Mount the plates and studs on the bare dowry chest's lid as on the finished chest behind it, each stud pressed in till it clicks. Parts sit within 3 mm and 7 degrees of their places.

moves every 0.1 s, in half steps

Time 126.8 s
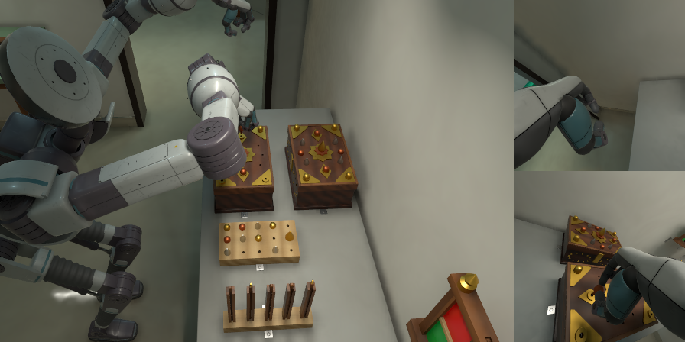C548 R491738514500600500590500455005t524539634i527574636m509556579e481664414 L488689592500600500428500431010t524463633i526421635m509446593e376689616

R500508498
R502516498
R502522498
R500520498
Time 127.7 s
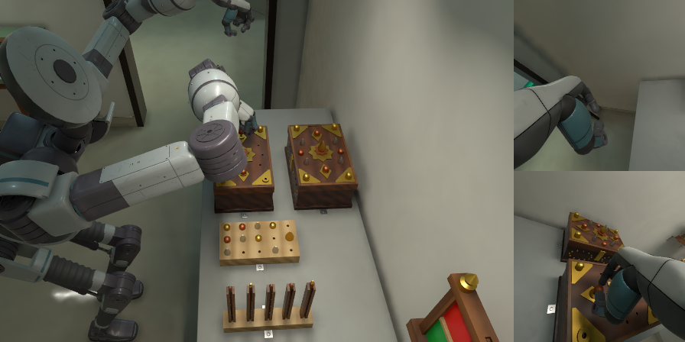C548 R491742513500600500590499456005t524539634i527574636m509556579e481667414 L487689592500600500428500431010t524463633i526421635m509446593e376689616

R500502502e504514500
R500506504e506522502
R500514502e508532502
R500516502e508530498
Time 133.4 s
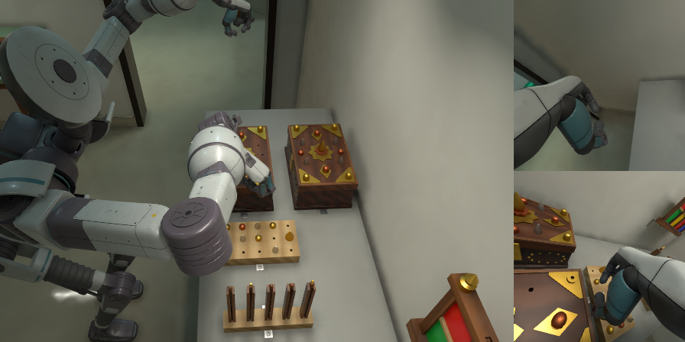C548 R503746446500600501583500444011t524536633i526581635m508554593e475662353 L488690592500600500428500431010t524463633i526421635m509446593e376688616

R513556412498506500500e481528427
R513572424498506500500e486532443
R510576446
R507568470500504500500
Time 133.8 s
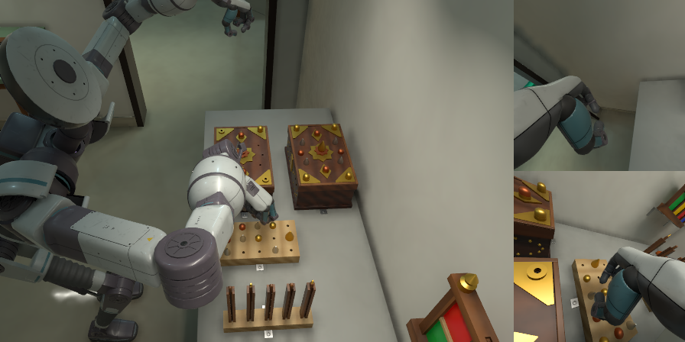C548 R506760432500600500581500442011t524536634i526581635m508554593e472669340 L488689592500600500428500431010t524463633i526421635m509446593e376689616

R502548488
R500524496
hold
hold
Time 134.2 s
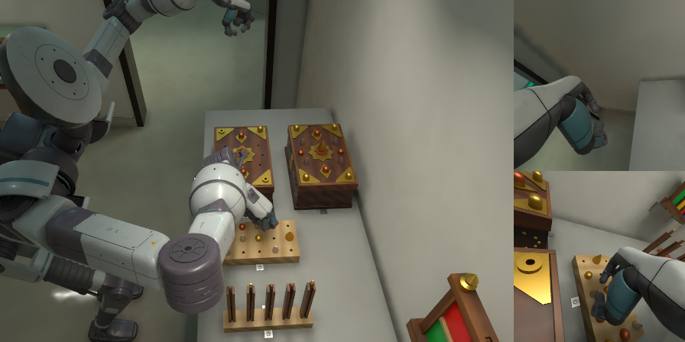C548 R506765431500600500580500441011t524536634i526581635m508554593e473673339 L488689592500600500428500431010t524463633i526421635m509446593e376689616

hold
L500500500
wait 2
R498514502
R498530502
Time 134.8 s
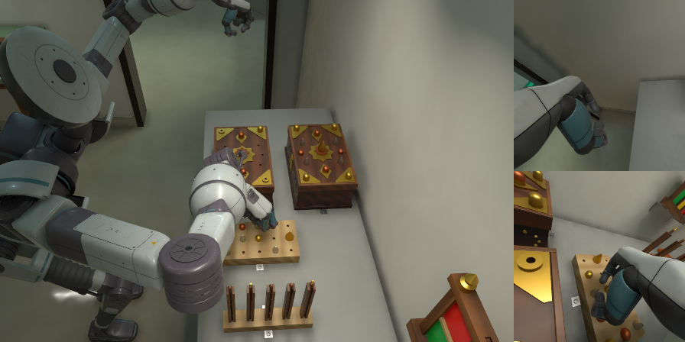C548 R506766432500600500581500441011t524536634i526581635m508554593e473674340 L487689592500600500428500431010t524463633i526421635m509446593e376689616

R498538500
R500532500
R500520500
hold
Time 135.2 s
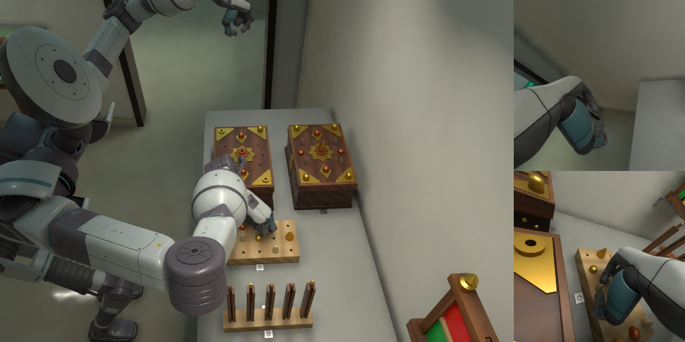C548 R506772432500600500580500441011t524536634i526581635m508554593e475678341 L488689592500600500428500431010t524463633i526421635m509446593e376689616

hold
Rt500502500i500498500
Rt500505500i500495500
hold
Ri501495500
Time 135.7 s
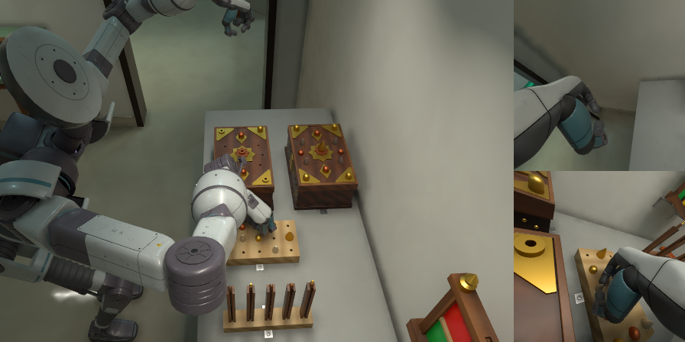C548 R506772432500600500580500441005t524540634i526577635m508554593e475678341 L488689592500600500428500431010t524463633i526421635m509446593e376689616

Rt500498500i501495500
Rt501502498i501496498m500500499
Rt501508495i501492495m500500496
Rt502514494i502490494
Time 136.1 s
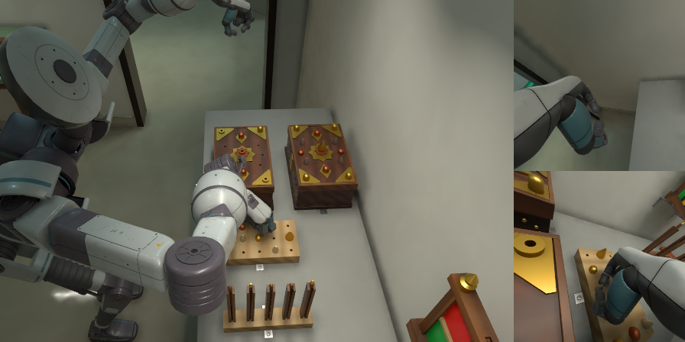C548 R506772432500600500580500441004t524540633i527574634m508554590e474678341 L488689592500600500428500431010t524463633i526421635m509446593e376689616

Rt502512495m500500496
Rt501514495i502488495m500500496
Rt501514494m500500496
Ri502487494m500500496
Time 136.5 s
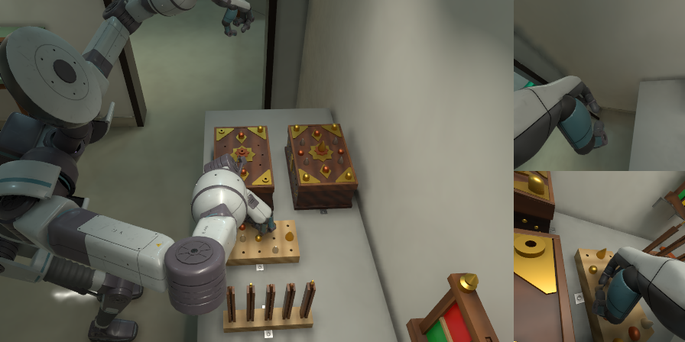C548 R506772432500600500580500441003t524541633i527574635m508555585e474678341 L487689592500600500428500431010t524463633i526421635m509446593e376689616

Rm500500496
R500498500
R500478500m500500496
R500454500e490468496
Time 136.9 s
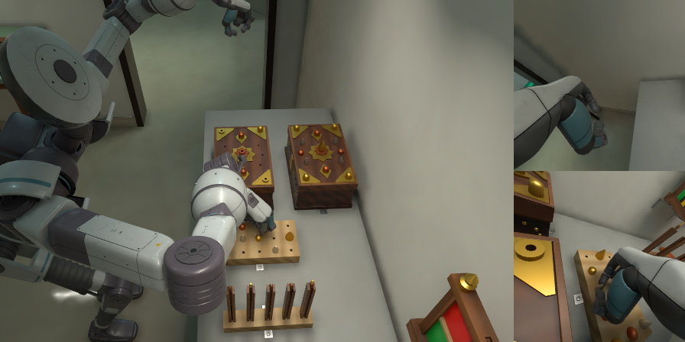C548 R506769432500600500581500441003t524541633i527574635m508555581e474677340 L488689592500600500428500431010t524463633i526421635m509446593e376689616

R500428504500504500500
R500414510500508500500m500501498
R501406526500510500500
R502408542498510500500e504450542
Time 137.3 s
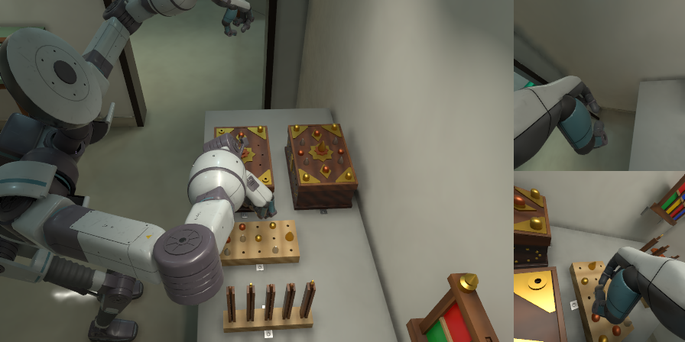C548 R506751435501600501577500436004t524541633i527574635m508556578e472668341 L487689592500600500428500431010t524463633i526421635m509446593e376689616

R502416560498512500500e512448564
R501426576500512502500e517458581
R501440590500512502500e521466593
R502454596500512500500
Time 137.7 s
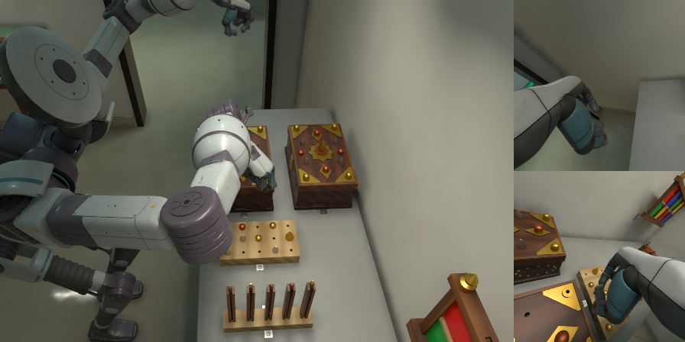C548 R506737451500600500571500430004t524541633i527574635m508556578e475659357 L487689592500600500428500431010t524463633i526421635m509446593e376689616

R500468602500512500500e518474609
R500476604500510500500e506456618
R500484606500510500500e502460622
R500492608500512498500e504484618
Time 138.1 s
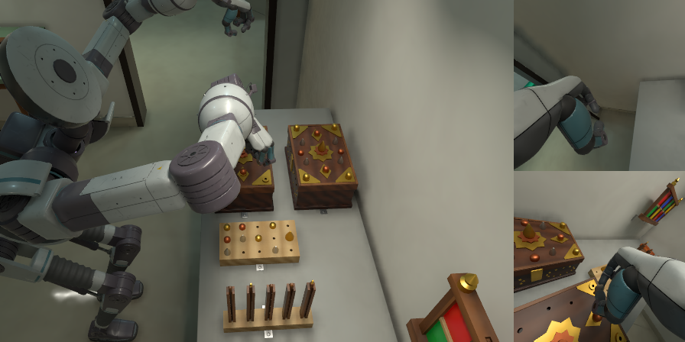C548 R506732473500600500565500424004t524541633i527574635m508556578e477651381 L487689592500600500428500431010t524463633i526421635m509446593e376688616

R500502608500512498500e508510616
R502510606500510500500e506520612
R502518604502510500500e502524610
R500528600502512498500e506548602
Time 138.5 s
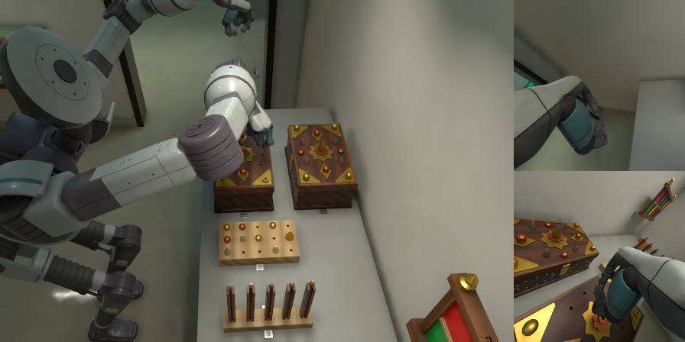C548 R506735495500600500559500419004t524541633i527574635m508556578e478654405 L488689592500600500428500431010t524463633i526421635m509446593e376689616

R497536578500510498500e513570579
R498538550500506500500e516574545
R501526522
R502510506502502498500
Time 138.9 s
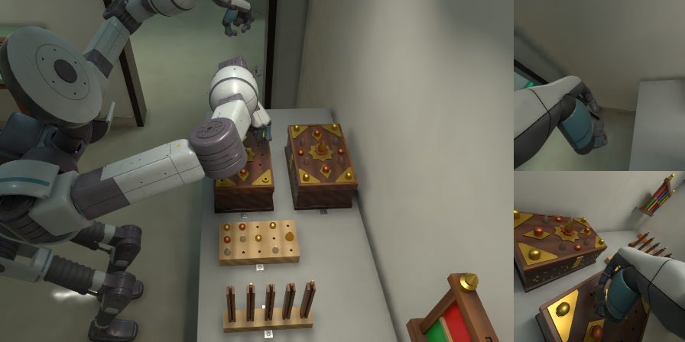C548 R506741505500600499555499417004t524541633i527574635m508556578e481667417 L488690592500600500428500431010t524463633i526421635m509446593e376689616

hold
hold
hold
hold
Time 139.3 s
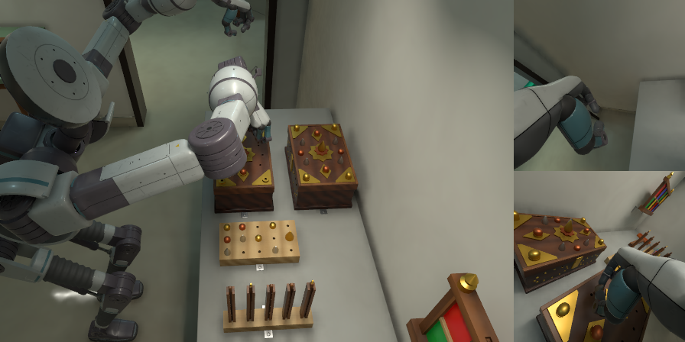C548 R506741505501600500555500416004t524541633i527574635m508556578e481667417 L487689592500600500428500431010t524463633i526421635m509446593e376689616

hold
hold
hold
R500508500
R500518500
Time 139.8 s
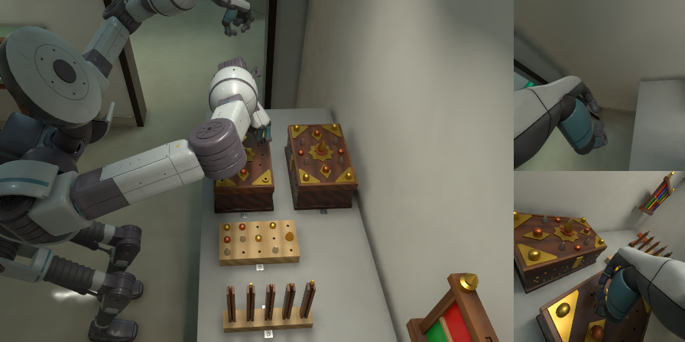C548 R506742505501600500555500416004t524541633i527574635m508556578e481667417 L487689592500600500428500431010t524463633i526421635m509446593e376689616

R500522500e506522500
R500520500e508528498
R500512500e506522498
hold
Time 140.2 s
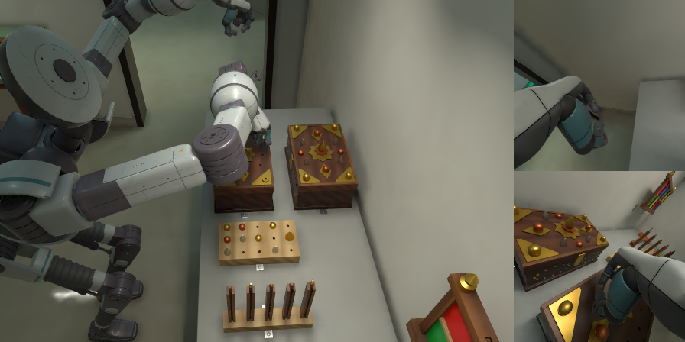C548 R506745505500600500555500416004t524541633i527574635m508556578e482672416 L488689592500600500428500431010t524463633i526421635m509446593e376688616

hold
hold
R500518500t503516492i503484491m500500501
R500536500t504524487i505478486
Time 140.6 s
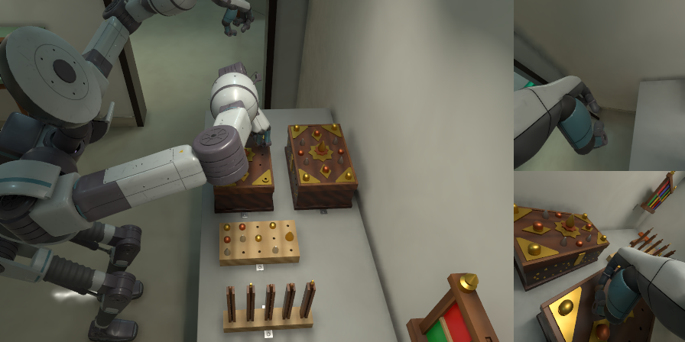C548 R506748505501600500555500416004t525540633i527574635m508556579e482673417 L487689592500600500428500431010t524463633i526421635m509446593e376689616

R500544500t504525486i505477485e508544500
R500538500t503526486i505476485e510552496
R500534500e508546496 Le498500500
Rm500500499
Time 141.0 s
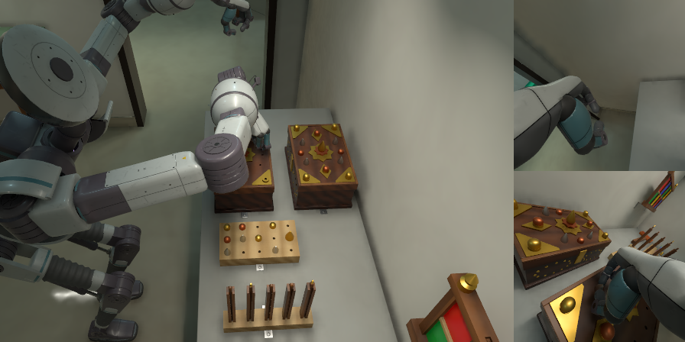C548 R505750505502600501555499416004t525540633i527574634m508556579e484679416 L487689591500600500428500431010t524463633i526421635m509446593e375688616

hold
hold
R502520500
R502510500
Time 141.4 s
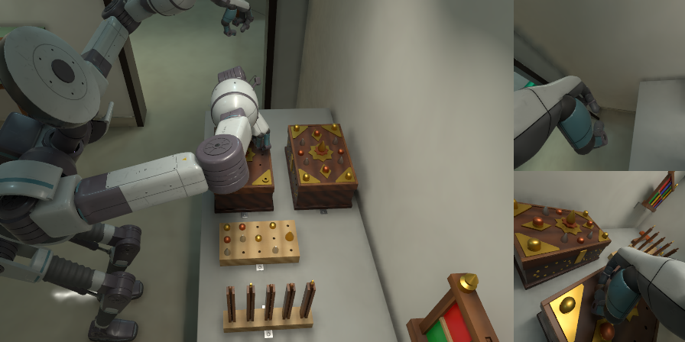C548 R505750505501600500555500416004t525540633i527574635m508556578e484680416 L487689592500600500428500431010t524463633i526421635m509446593e376688616

R502502500
R502496500
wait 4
R502496500
hold
hold
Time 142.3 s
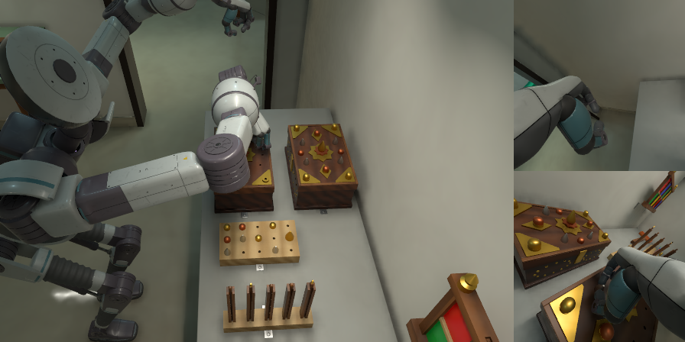C548 R506749505501600500555500416003t525541634i527573636m508556578e484679416 L487689592500600500428500431010t524463633i526421635m509446593e376688616

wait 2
Rt501514493i502487493
R502498500t500499500i500499500
Ri500501500
R500494500
R500472500t500499500i500501500
R500450494t500499500i500502500
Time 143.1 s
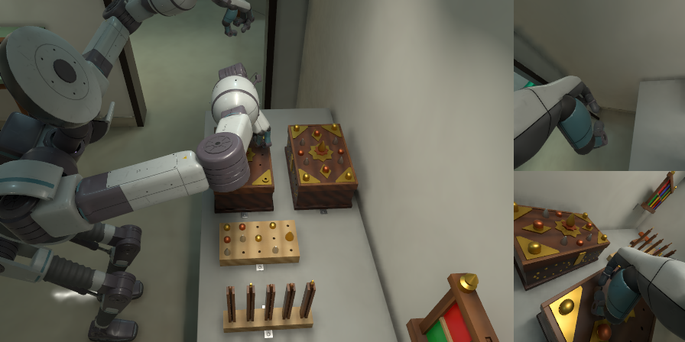C548 R506746505501600500555499416005t525539634i527575636m508556578e484678416 L488689592500600500428500431010t524463633i526421635m509446593e376688616

R505442470t500496500i499506500m500499504e497458470
R508454442t500495499i499507499m500499507e492430448
R515470413500502500500t500497499m500501509e485406427
R518482395500504502500m500500508e479402417
